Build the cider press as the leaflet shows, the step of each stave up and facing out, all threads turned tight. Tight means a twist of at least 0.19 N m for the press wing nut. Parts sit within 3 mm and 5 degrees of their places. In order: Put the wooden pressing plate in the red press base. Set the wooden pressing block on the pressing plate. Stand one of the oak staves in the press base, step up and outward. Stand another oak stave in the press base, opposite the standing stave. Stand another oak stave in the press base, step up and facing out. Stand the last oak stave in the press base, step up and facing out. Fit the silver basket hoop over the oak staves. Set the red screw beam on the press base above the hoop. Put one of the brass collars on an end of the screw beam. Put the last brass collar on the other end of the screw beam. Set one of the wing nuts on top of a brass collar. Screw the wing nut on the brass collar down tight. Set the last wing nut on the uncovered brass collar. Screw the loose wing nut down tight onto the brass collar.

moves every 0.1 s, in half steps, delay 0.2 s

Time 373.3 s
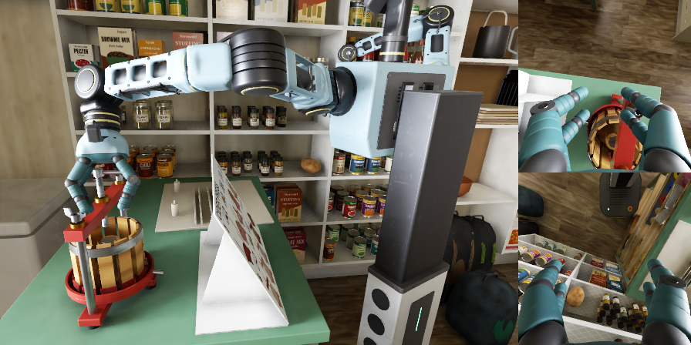C518 R580536558500600500415500448112t519434631i519566631m481566631r481434631e651456542 L433558375512591460404499471043t519530631i519470631m481470631r481531631e500497382

L432500493
L438500530
L466500560r500502500
L499498573r500503500
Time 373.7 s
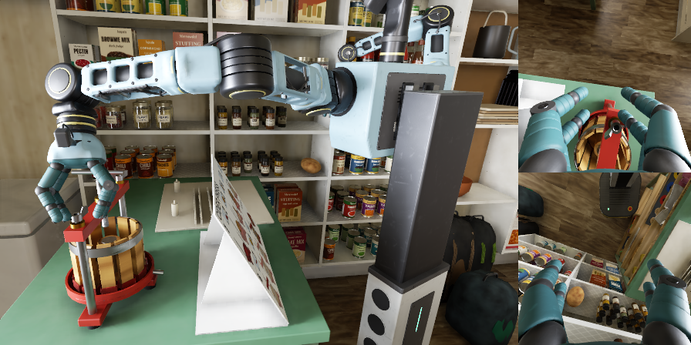C518 R580536558500600500415500448112t519434631i519566631m481566631r481434631e650457542 L424559368513591460404501471043t519530631i519470631m481470631r481528631e495498385

L540498562e522496483
L568498536
L576498494r500499500
L567500459
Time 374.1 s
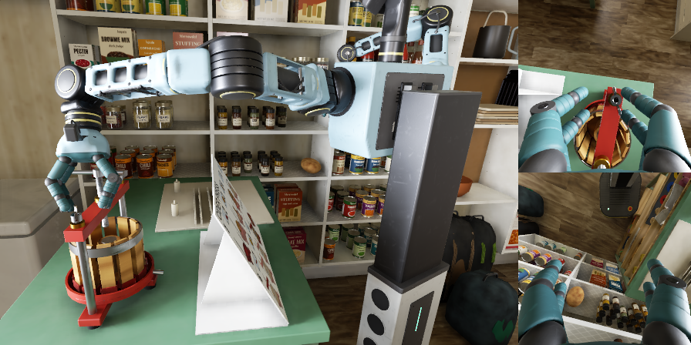C518 R579536559500600500415500448112t519434631i519566631m481566631r481434631e651457542 L424559379512591460404500471043t519530631i519470631m481470631r481532631e491499388

L533500434r500497500
L496500427
L459500443r500498500
L435500472
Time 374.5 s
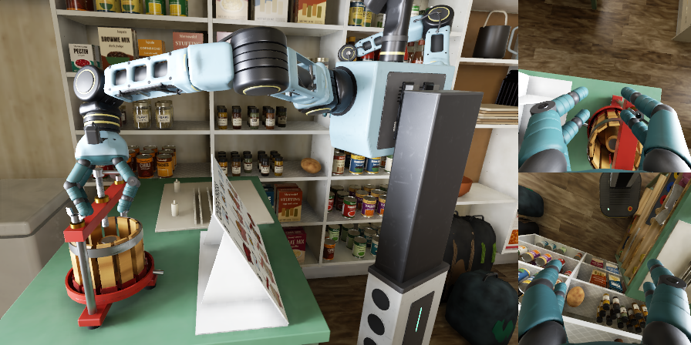C518 R580536558500600500415500448112t519434631i519566631m481566631r481434631e650456542 L433559373512591460404500471043t519530631i519470631m481470631r481530631e500496382

L432500515e439524539
L448500548e449520535
L484498569r500502500e479512515
L520498571r500502500
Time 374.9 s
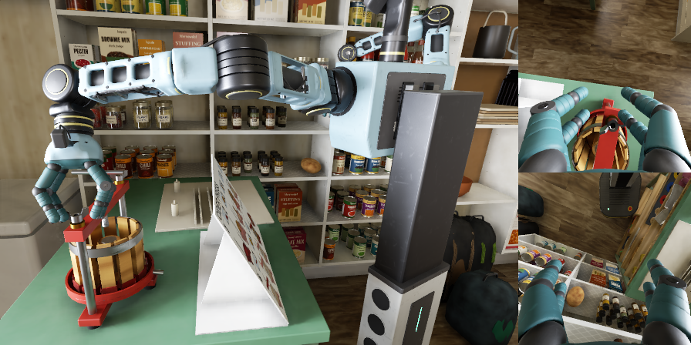C518 R579536558500600500415500448112t519434631i519566631m481566631r481434631e650456542 L423559369513591460404501471043t519530631i519470631m481470631r481528631e493499386

L555496549
L575496517
L572498475r500499500
L552500445
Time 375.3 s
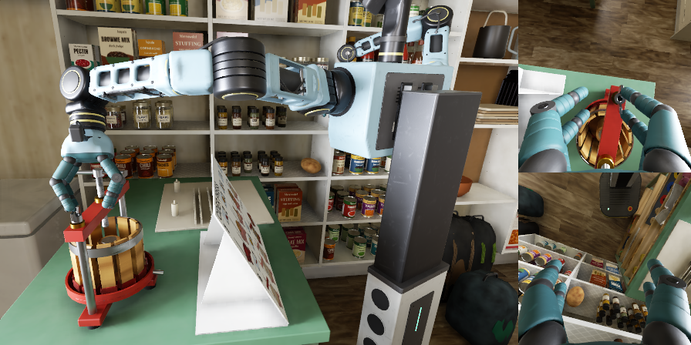C518 R579536559500600500415500448112t519434631i519566631m481566631r481434631e651457542 L425559380512591459404500471043t519530631i519470631m481470631r481532631e492499387

L515502429r500498500
L477500431r500498500
L445500458r500499500e452520525
L429500492e438526537
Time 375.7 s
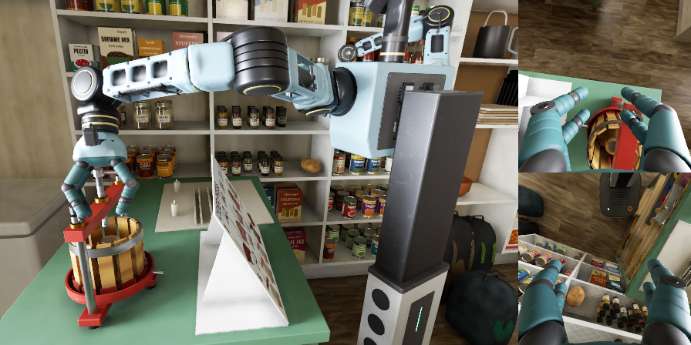C518 R580536558500600500415500448112t519434631i519566631m481566631r481434631e650457542 L432559372512591460404500471043t519530631i519470631m481470631r481530631e501496382

L439500532
L462500562
L504498573r500502500
L539498565r500501500
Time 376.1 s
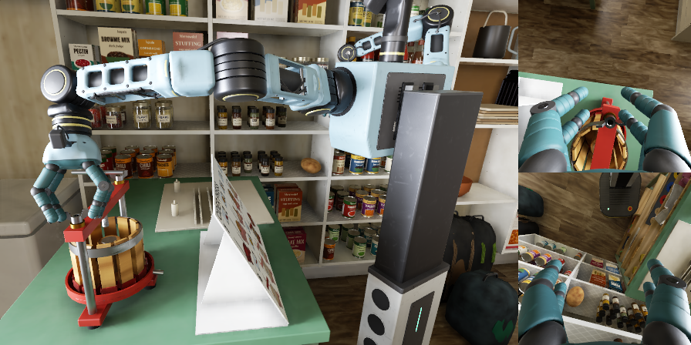C518 R579536558500600500415500448112t519434631i519566631m481566631r481434631e650456542 L422560370513591460404501471043t519530631i519470631m481470631r481529631e492500387

L567496531
L575498500e557486463
L553498481r500498500
L521498478
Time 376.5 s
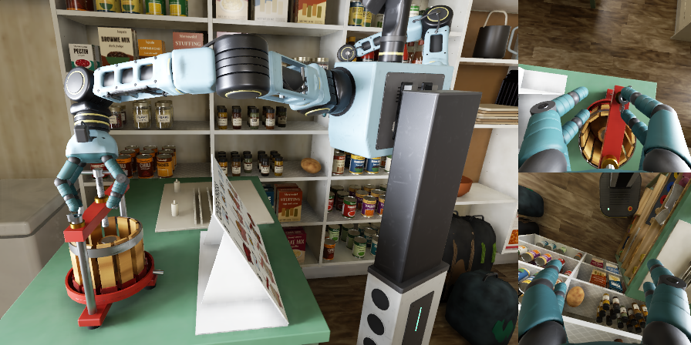C518 R580536559500600500415500448112t519434631i519566631m481566631r481434631e651456542 L427559380512591459404499471043t519530631i519470631m481470631r481532631e494498386

L502486484r500497500
L494476492500494500500t500494500i500506500m500506500r500494500
L491472497505472507500t500488500i500512500m500512500r500488500
L488478496510446515500t500489500i500512500m500512500r500488500
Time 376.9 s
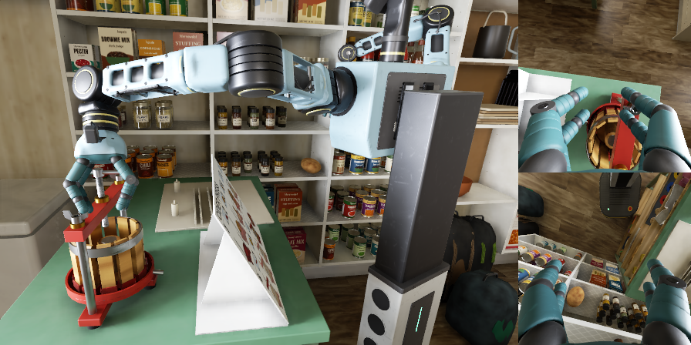C518 R580536558500600500415500448112t519434631i519566631m481566631r481434631e650456542 L431558377512591460404500471043t519529631i519470631m481470631r481529631e499497383

L479484495516420523500t500496499i500506499m500507498r500492498e476520511
L473492492519402528500t500487495i500520492m500521492r500479492e475524512
L470496491521394531500t500498500i500502500m500502500r500498500e480524509
L467496491520390533500t500494498i500510497m500510497r500491497e486518507
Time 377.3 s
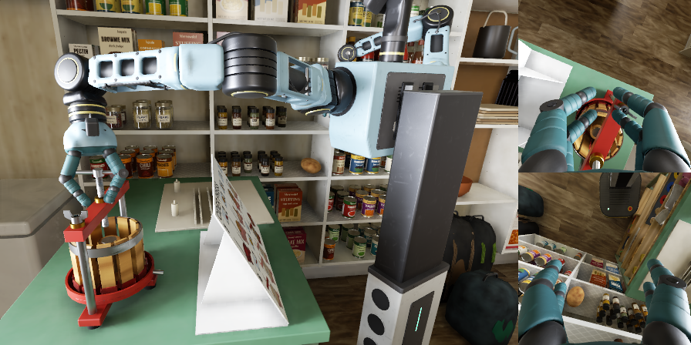C518 R580536558500600500415500448112t519434631i519566631m481566631r481434631e650456542 L428555376515594470419495442021t519518630i519482630m481482630r481517630e496498384

L468496493520390533500t500505502i500493503m500492503r500508503e494520502
L471494493521394531500t500504502
L479496495518410526500
L485498496514432520500
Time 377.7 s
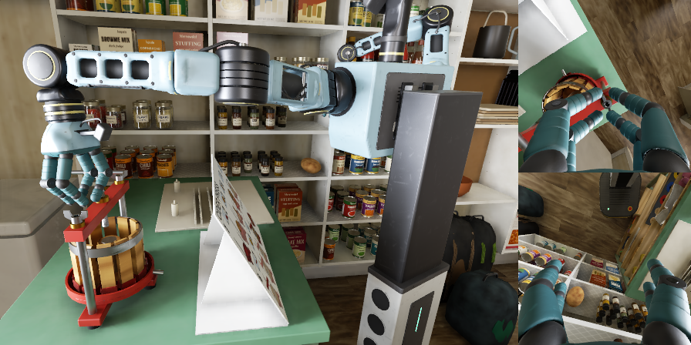C518 R579536558500600500415500448112t519434631i519566631m481566631r481434631e650457542 L422555376510599490471494405011t519514630i519488629m481488629r481512629e493502385

L492498496508458512500i500499501
hold
hold
hold
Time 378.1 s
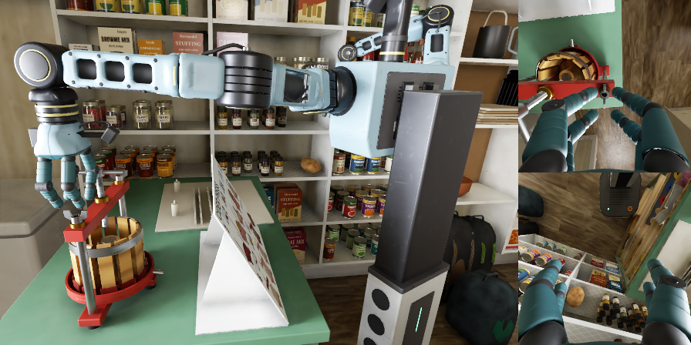C518 R580536558500600500415500448112t519434631i519566631m481566631r481434631e650456542 L419555375501600500508500400018t519517631i519483631m481483631r481517631e494503384

hold
L503510501498504501500
L503522501498508501500
L503532501
L503534501t500494500i500505500m500504501r500496501
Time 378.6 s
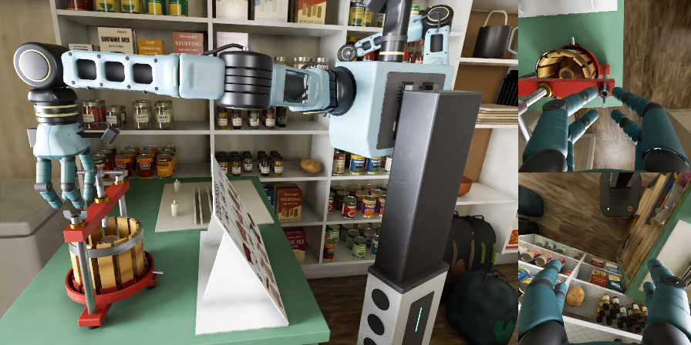C518 R580536558500600500415500448112t519434631i519566631m481566631r481434631e650456542 L419555375500600500509500400018t519517631i519483631m481483631r481517631e495503384

L503526501
L503516501t500494500i500506500m500505500r500495500
Lt500494500i500506500m500506500r500494500
L504500499501508502500t500494500i500506500m500506500r500494500
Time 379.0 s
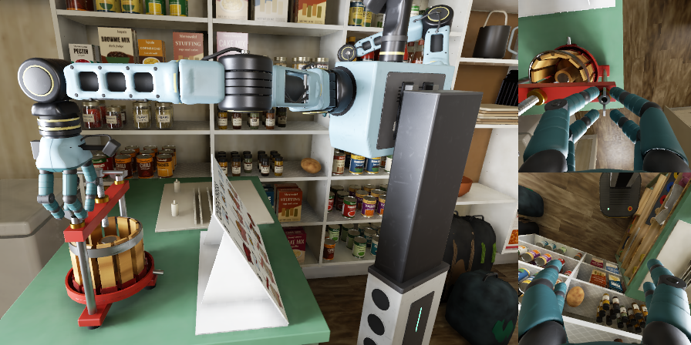C518 R580536558500600500415500448112t519434631i519566631m481566631r481434631e650456542 L418561375500600500506500400011t519513631i519486631m481485631r481515631e495505384

L504498499501540502500t500494500i500506500m500505500r500495500
L503498501500578500500t500500499i500501500m500506500r500494500e498508501
L503500501500606500500t500493497i500511495m500509496r500490496
L503500501500618500500t500482490i500527483m500524485r500474484
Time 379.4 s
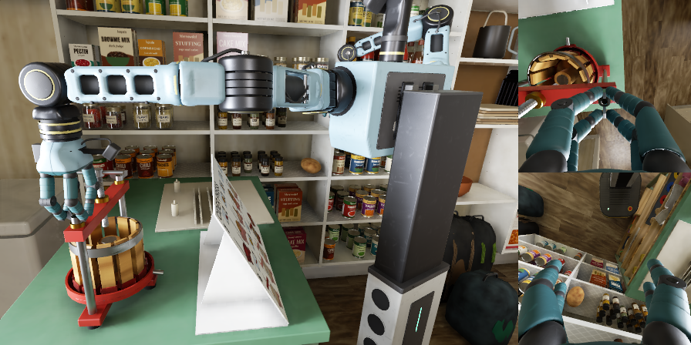C518 R580536558500600500415500448112t519434631i519566631m481566631r481434631e650456542 L418561375499600500500500400001t519508632i519491632m481491632r481509632e495505384

L503500501500620500500t500473482i500538470m500536471r500463470
L504498499498622501500t500472480i500540466m500538468r500461467
L504498499498622501500t500473482i500540467r500462468e502504499
L504498499498622501500
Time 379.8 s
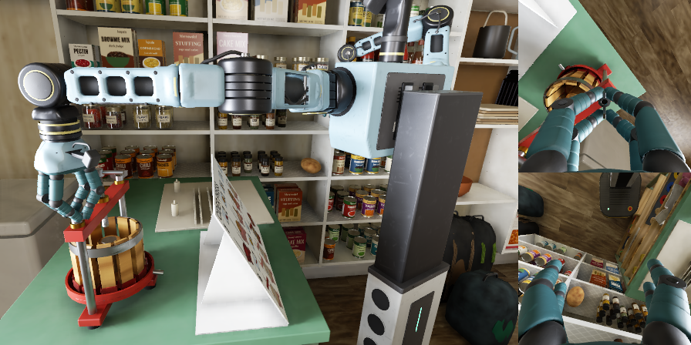C518 R579536558500600500415500448112t519434631i519566631m481566631r481434631e650457542 L418562375500600500441500420000t519506631i519492631m481493631r481507631e495506384

L503498498500622500500i500539468
L503498498500622500500
L503498498500622500500e498506501
L503498498501622502500
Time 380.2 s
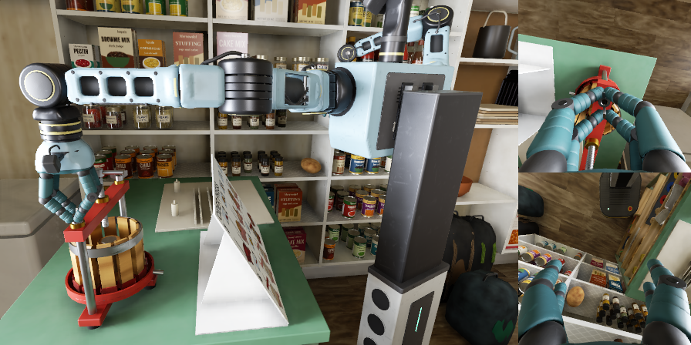C518 R580536558500600500415500448112t519434631i519566631m481566631r481434631e651457542 L418562375500600500403500477000t519505630i519492631m481493631r481507631e495506384

L503498498501618502500
L503498498499614503500
L502498499498612501500e500504500
L502498499498604501500
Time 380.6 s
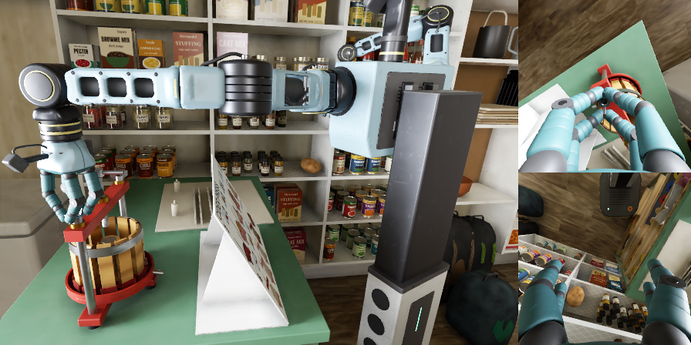C518 R580536558500600500415500448112t519434631i519566631m481566631r481434631e650456542 L419562375500600500411500545000t519505630i519492631m481494631r481507631e495506384

L501498497500576500500
Lt500475483i500540467m500536470
hold
hold
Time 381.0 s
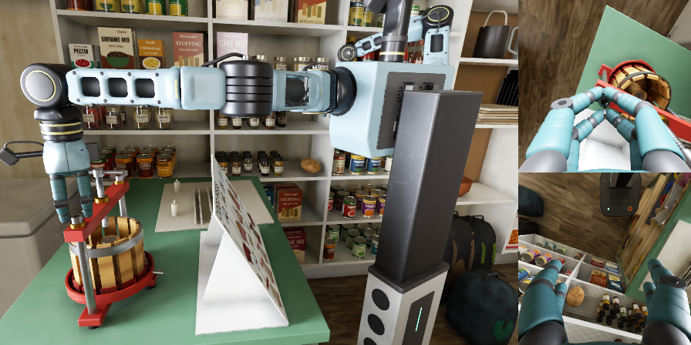C518 R580536558500600500415500448112t519434631i519566631m481566631r481434631e650456542 L419562375500600500450500587000t519505630i519492631m481495630r481508631e495507384

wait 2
Lt500487493i500524487m500520488r500477487
Lt500499500i500499500m500499500r500499500
Lt500502500i500498500m500498500r500502500
Lt500504500i500496500m500496500r500504500
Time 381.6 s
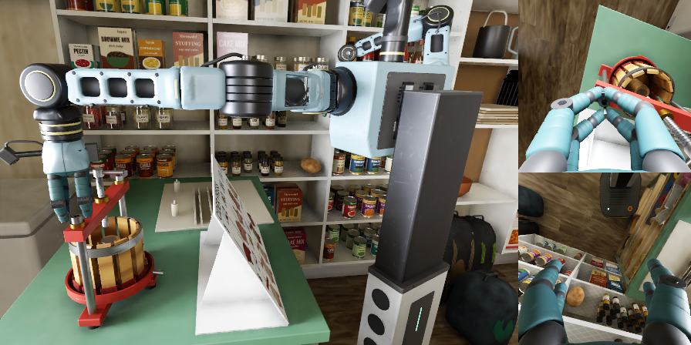C518 R580536558500600500415500448112t519434631i519566631m481566631r481434631e650456542 L419562375500600500456500590000t519505630i519491631m481495630r481508631e495507384

L502498499t500510500i500493499m500491500r500508499
Lt500510500i500493499m500491500r500508499
Li500496499r500504499
Li500499500r500501500
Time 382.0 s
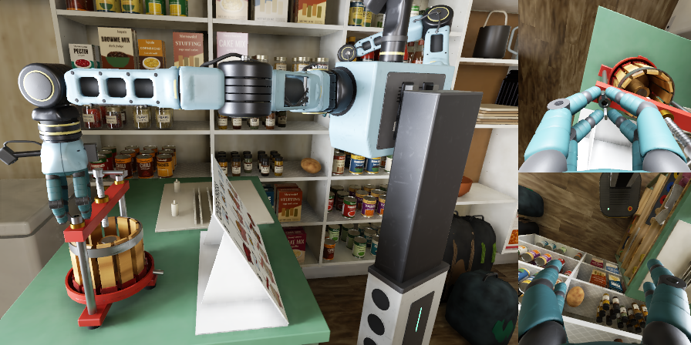C518 R579536558500600500415500448112t519434631i519566631m481566631r481434631e650456542 L418562375500600500457500590008t519510630i519486631m481490630r481513631e495507384

L504490499
L504478499
L506458501t500513501i500487500m500486501r500513500
L511440505t500516501i500484500m500484501r500516500
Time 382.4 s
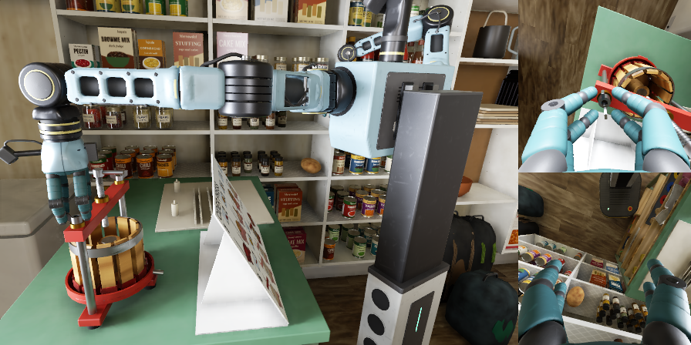C518 R580536558500600500415500448112t519434631i519566631m481566631r481434631e650456542 L419561375500600500457500590018t519517630i519482631m481483630r481517631e495506384

L529434514i500487500
L552438527e550488473
L576448538e567494464
L590454547r500501500e576496463
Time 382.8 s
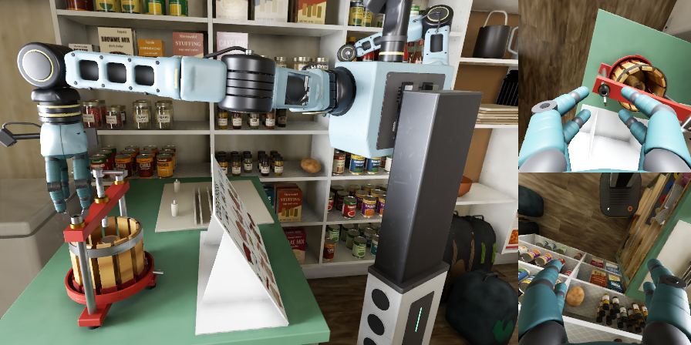C518 R579536558500600500415500448112t519434631i519566631m481566631r481434631e650456542 L420553376500600500457500590045t519531631i519470631m481470631r481530631e496504383

L588462544e571498469
L571470536
L549482525
hold
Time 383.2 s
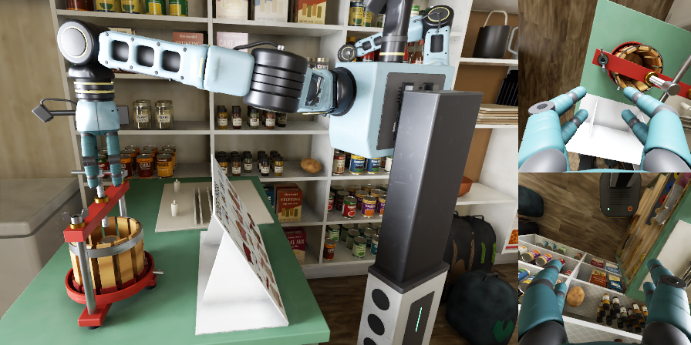C518 R580536558500600500415500448112t519434631i519566631m481566631r481434631e650457542 L432545383499600499457500590049t519533631i519468631m481468631r481533631e508503377

hold
hold
hold
hold
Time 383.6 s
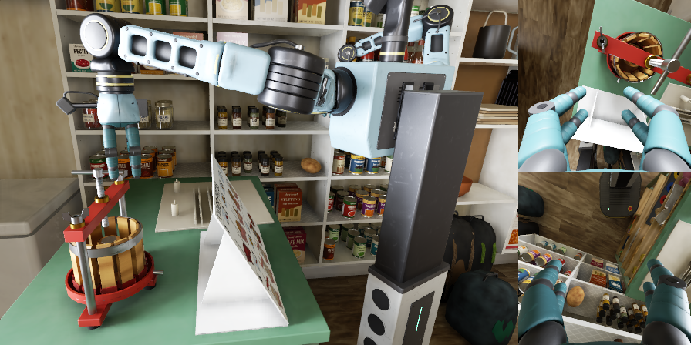C518 R580536558500600500415500448112t519434631i519566631m481566631r481434631e650456542 L438543386499600500457500590049t519533631i519468631m481468631r481533631e513503375

hold
hold
hold
hold
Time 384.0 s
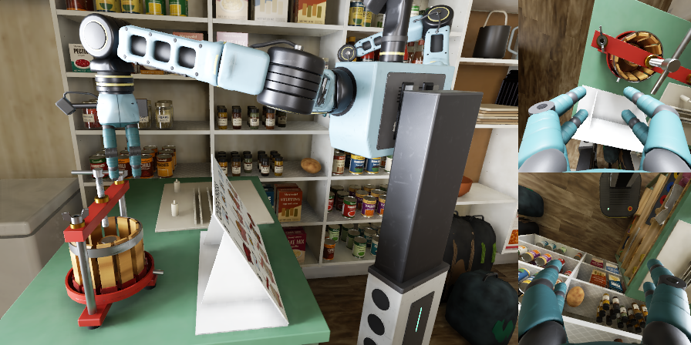C518 R580536558500600500415500448112t519434631i519566631m481566631r481434631e650456542 L438543386500600500457500590049t519533631i519468631m481468631r481533631e513503375

hold
hold
hold
hold
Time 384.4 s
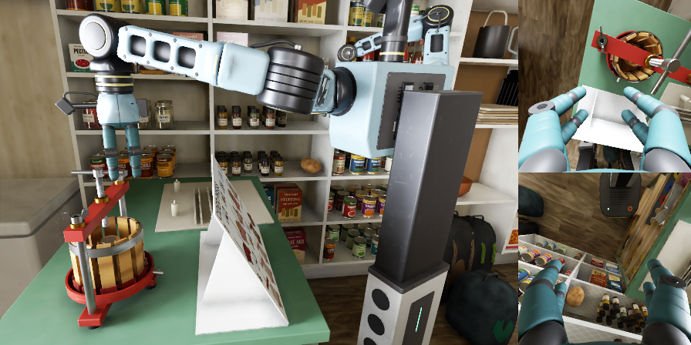C518 R579536558500600500415500448112t519434631i519566631m481566631r481434631e650456542 L438543386500600500457500590049t519533631i519468631m481468631r481533631e513503376

hold
hold
hold
hold
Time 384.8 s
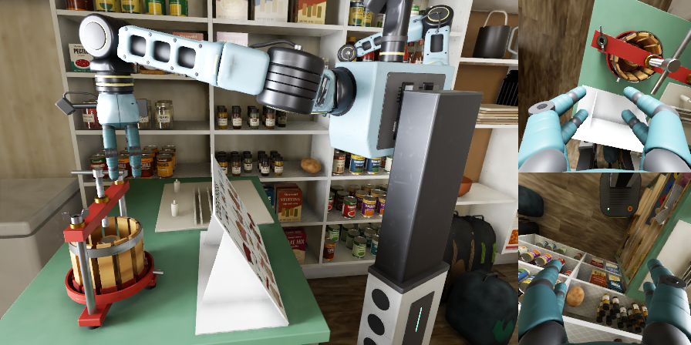C518 R580536558500600500415500448112t519434631i519566631m481566631r481434631e650456542 L438543386500600500457500590049t519533631i519468631m481468631r481533631e513503375

done
